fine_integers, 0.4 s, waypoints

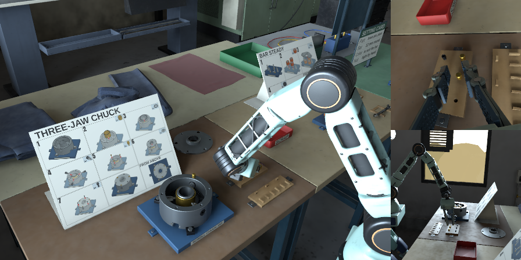R 459 -163 57, 11 -78 -62, -99 -14 0, 26. Camera 69 690 805, 50 -67 -55, -79 -61 3
45895,-16342,5747,18169,-15737,8797,2574

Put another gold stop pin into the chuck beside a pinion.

45834,-16628,4282,18199,-15733,8818,2575
